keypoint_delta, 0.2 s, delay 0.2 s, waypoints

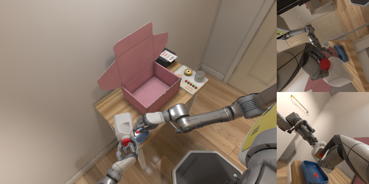R -67 783 318, -70 69 -19, -69 -72 -10, 12, tips 15 31 134, 16 73 136, 7 47 81, -11 44 71. L -125 752 248, -17 20 96, -98 3 -18, 35, tips 14 -23 134, 26 -75 135, 7 -73 136, -11 -46 61. Base. Camera 860, -7 81 59, 100 9 0

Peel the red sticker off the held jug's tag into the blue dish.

R499505500500499499505506500t500499500i500499500m500500500r500500500 L501499501516499502488499497t503458484i496525492m499516494r500500500 B500500500
